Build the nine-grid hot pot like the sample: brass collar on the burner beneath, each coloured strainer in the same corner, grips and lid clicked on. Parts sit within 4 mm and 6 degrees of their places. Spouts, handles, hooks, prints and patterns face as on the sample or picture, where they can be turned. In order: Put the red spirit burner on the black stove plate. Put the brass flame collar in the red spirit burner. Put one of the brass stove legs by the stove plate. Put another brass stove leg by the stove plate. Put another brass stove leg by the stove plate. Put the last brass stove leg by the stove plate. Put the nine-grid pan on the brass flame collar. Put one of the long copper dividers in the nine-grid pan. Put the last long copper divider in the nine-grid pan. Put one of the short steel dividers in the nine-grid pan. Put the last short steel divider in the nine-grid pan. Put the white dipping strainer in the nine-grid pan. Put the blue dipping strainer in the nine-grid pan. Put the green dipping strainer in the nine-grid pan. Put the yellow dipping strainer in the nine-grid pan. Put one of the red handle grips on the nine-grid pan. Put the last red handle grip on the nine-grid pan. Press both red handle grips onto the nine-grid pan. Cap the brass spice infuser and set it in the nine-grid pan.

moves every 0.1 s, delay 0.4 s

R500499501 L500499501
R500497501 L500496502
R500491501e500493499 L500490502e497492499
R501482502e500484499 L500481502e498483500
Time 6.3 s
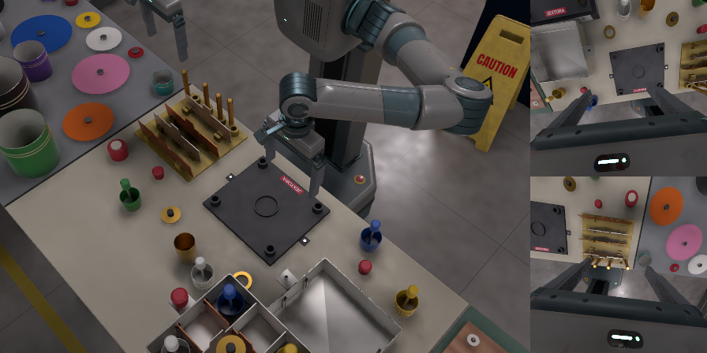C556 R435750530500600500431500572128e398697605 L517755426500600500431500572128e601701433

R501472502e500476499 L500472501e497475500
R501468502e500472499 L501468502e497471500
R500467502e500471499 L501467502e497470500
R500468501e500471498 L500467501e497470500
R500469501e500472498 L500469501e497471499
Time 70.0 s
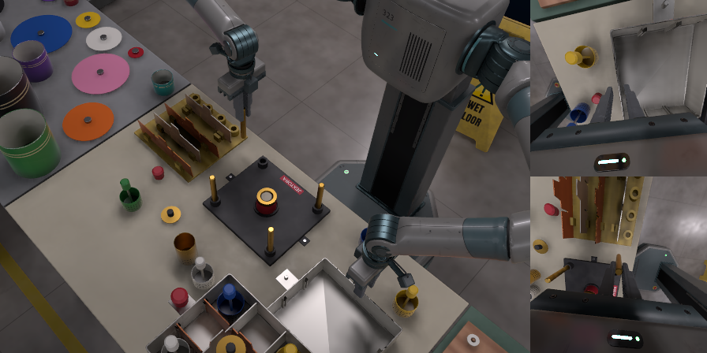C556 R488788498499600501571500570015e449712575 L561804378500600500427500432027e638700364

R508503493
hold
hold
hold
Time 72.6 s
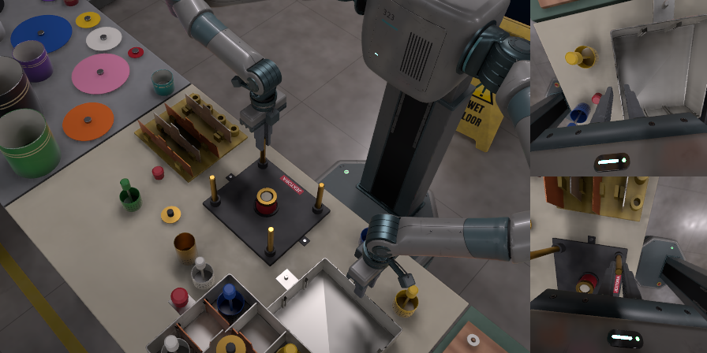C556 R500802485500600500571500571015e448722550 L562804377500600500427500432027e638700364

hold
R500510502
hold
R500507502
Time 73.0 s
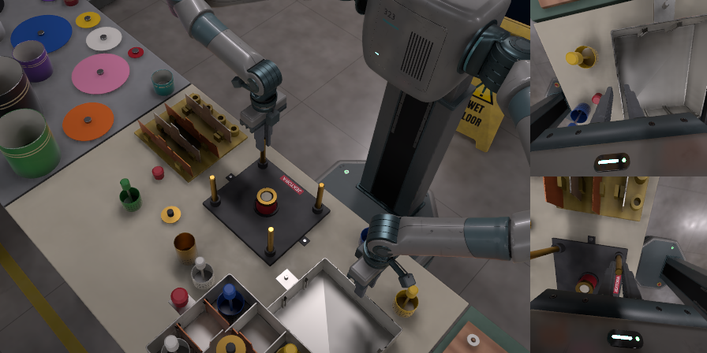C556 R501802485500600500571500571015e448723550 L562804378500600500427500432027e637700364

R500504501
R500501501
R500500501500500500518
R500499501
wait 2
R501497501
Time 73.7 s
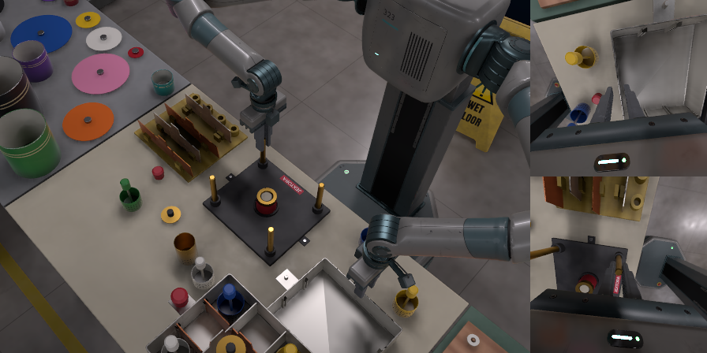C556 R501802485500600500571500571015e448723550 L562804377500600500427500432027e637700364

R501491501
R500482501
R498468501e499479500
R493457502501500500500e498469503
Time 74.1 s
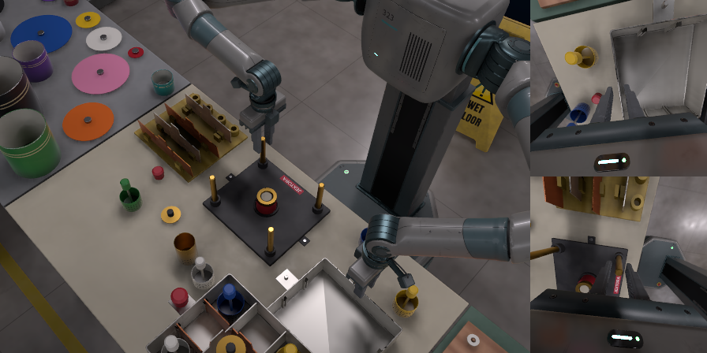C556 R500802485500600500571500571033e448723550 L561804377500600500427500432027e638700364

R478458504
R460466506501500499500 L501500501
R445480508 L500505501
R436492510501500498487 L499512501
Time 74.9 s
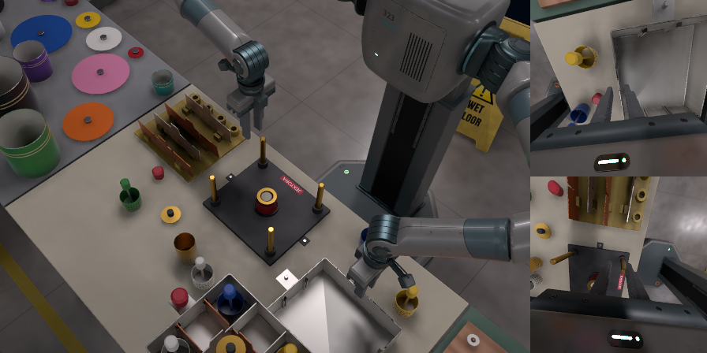C556 R491787486500600501571499571033e447712558 L562804377500600500427500432027e638700364

R432513510e502503514 L501528501
R433516511501501500500e501504507 L501523501
R433516510501500500500 L500514501
R435519510501500500500 L501510500499500500473
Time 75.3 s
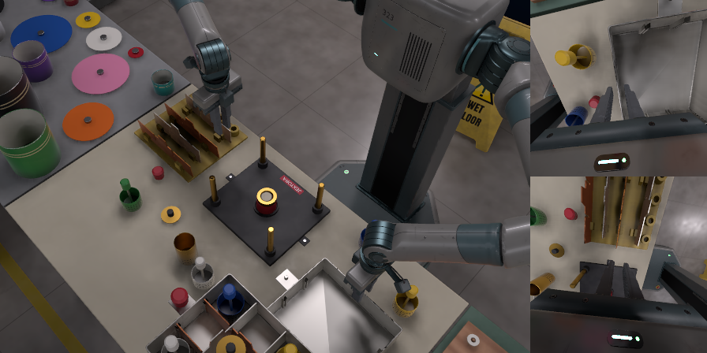C556 R470788489503600502571496571020e448712570 L561811377500600500427500432027e636704364

R439520509501500500500 L501505500
R445522509
R457519507501500500500 L501501500500500500500
R469515505
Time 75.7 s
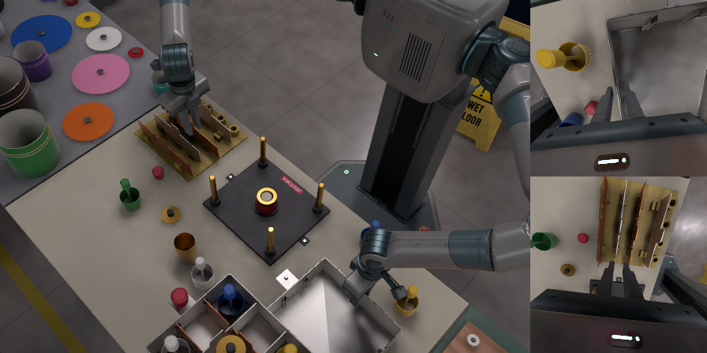C556 R449792492504600504571494570020e449713573 L561819377500600500427500432027e633708364

R482508502
hold
hold
hold
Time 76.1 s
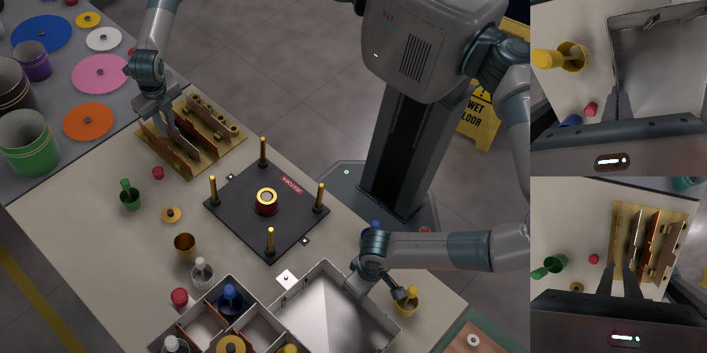C556 R431799494505600505571493570020e449716572 L561820377500600500426500432003e633709364

hold
hold
hold
hold
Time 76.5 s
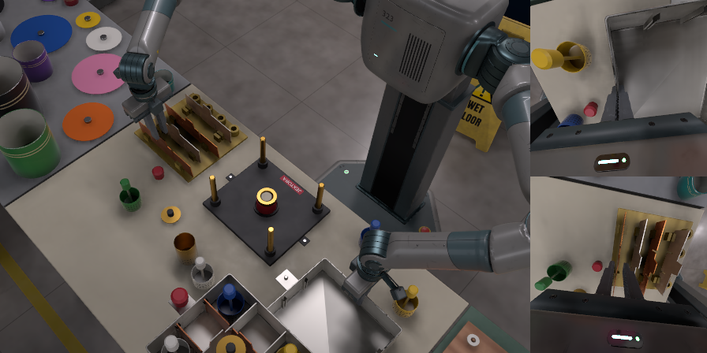C556 R426801495505600505571493570020e448717571 L561820377500600500426500432003e633709364

hold
R502499500
hold
hold
R501499500
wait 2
L501492500
L501480500
L501461500
L499444502
L495434512e506464503
L490433525
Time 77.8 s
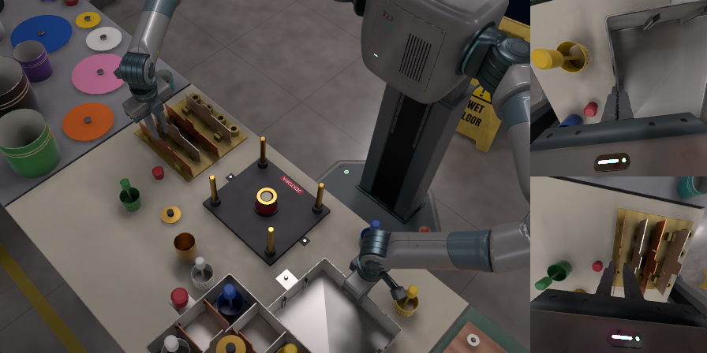C556 R426801495505600505571493570020e448717571 L561820377500600500426500432003e633709364

L483440540
L478449551499500501500
L475458559
L474465564e456476510
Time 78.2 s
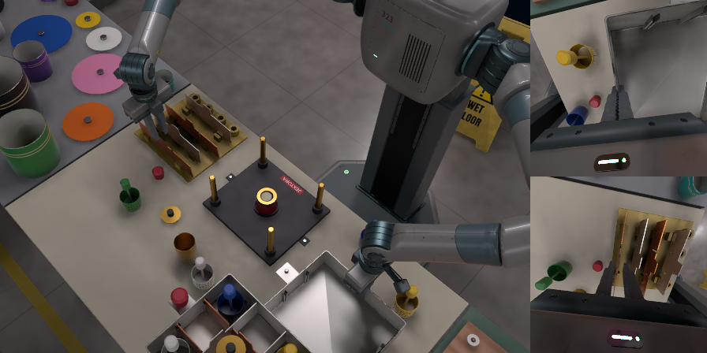C556 R426801494505600505571493570020e448717571 L561807378501600501427501432003e636702364

L473471567e449477513
L473477569500499501500e445481515
L471482570e441483518
L471487571
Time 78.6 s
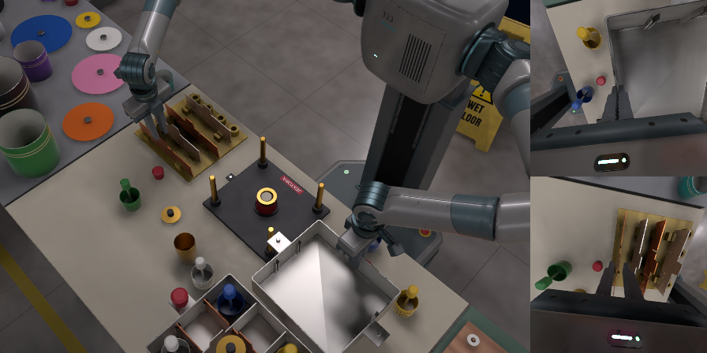C556 R426801494505600505571493570020e448717571 L555791391501600500427501432003e629692366

L471490572
L471493572499500502500
L471495572e433494534
L471496572e434495538
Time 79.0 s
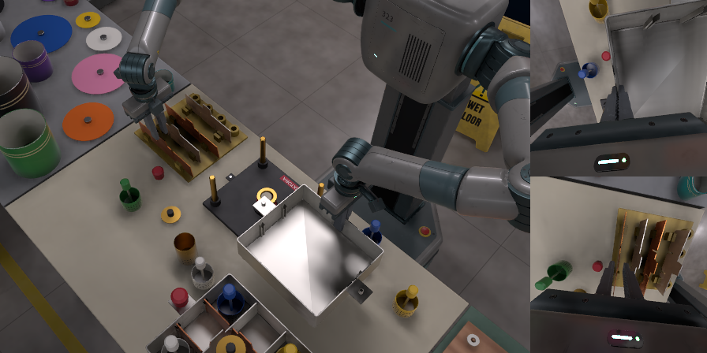C556 R426801495505600505571493570020e448717571 L546783412502600500428502431003e613685370

L471498572500499502500e435496543
L472500571
L474502566
L476503559
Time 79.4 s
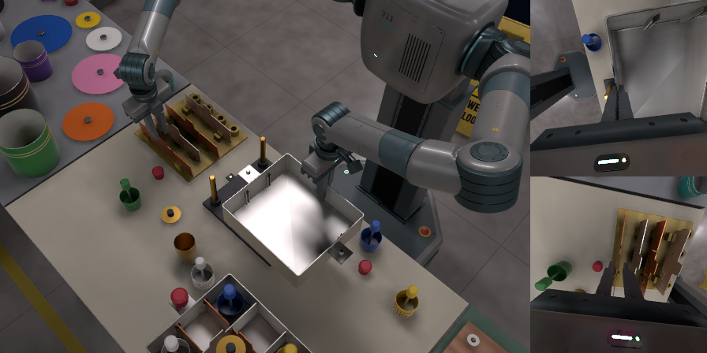C556 R426801495505600505571493570020e448717571 L537781434502600500428501430003e592683379

L482503544
L488502530
L495500516
hold
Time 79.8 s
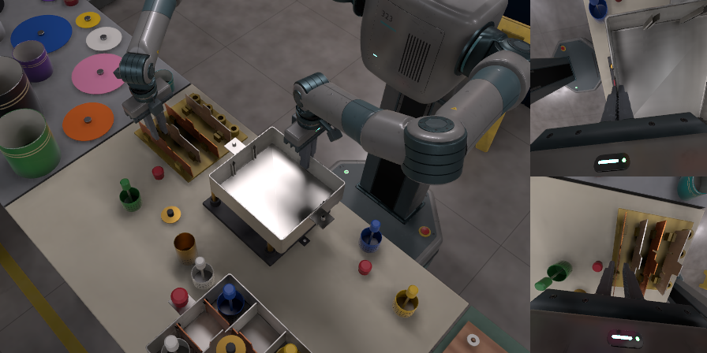C556 R426801495505600505571493570020e448717571 L527781456502600501429502430003e573682392

hold
hold
L501498500498499502500
hold
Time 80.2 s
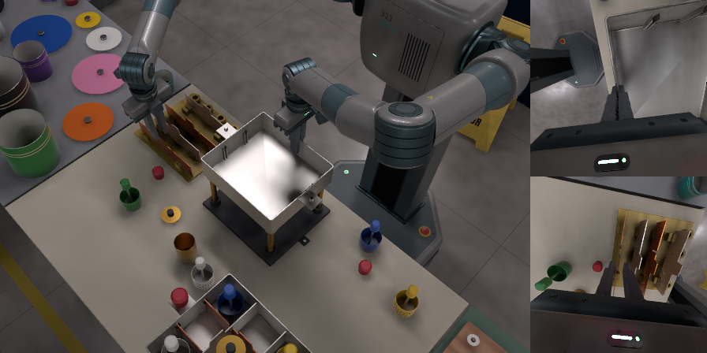C556 R426801495505600505571493570020e448717571 L522783468501600501429502430003e564684400

L501498500
hold
hold
hold
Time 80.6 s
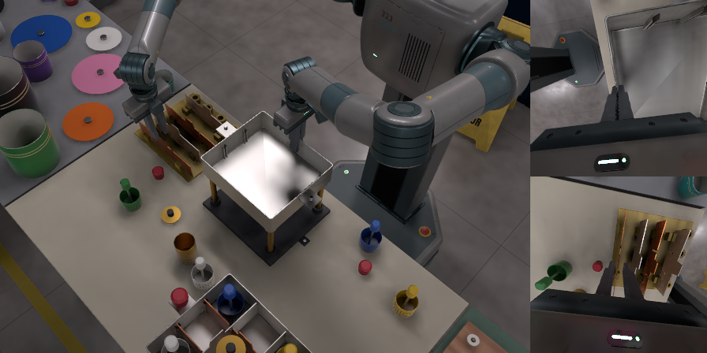C556 R426801494505600505571493570020e448717571 L522783468501600501429501430003e563684400

hold
hold
L502498499
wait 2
L501502499498501502500
L501505499
L501509499
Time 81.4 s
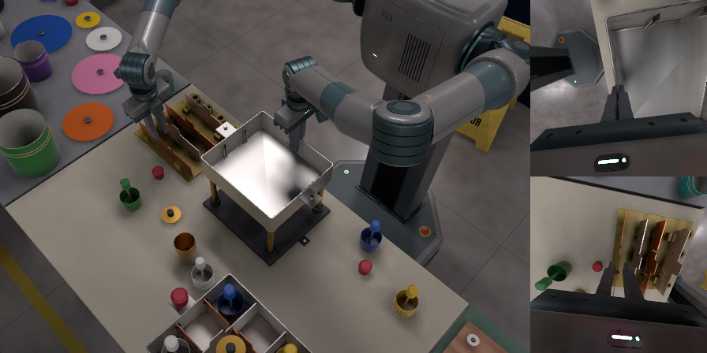C556 R426801495505600505571493570020e448717571 L522783468500600500429501429003e563683401

L501510499
L501510499
L501508499
L501505500
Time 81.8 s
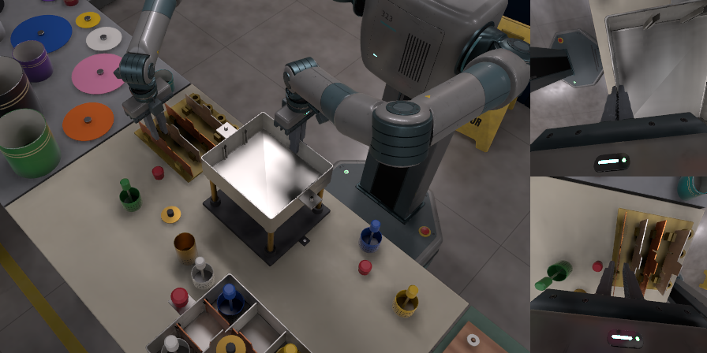C556 R426801495505600505571493570020e448717571 L522784468500600500429500430003e563684401

hold
hold
hold
L501498500
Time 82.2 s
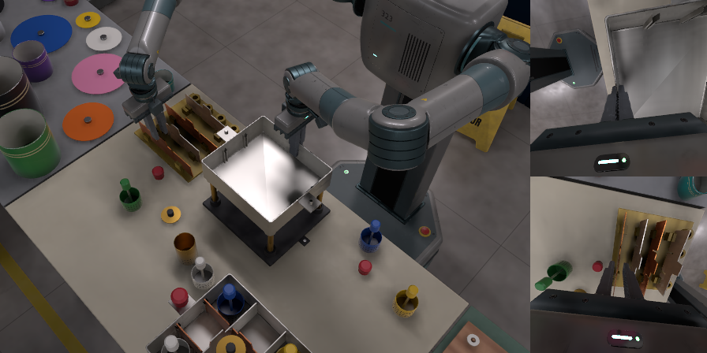C556 R426801495505600505571493570020e448717571 L522787468500600500429500430003e562686401

hold
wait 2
L502498500
hold
hold
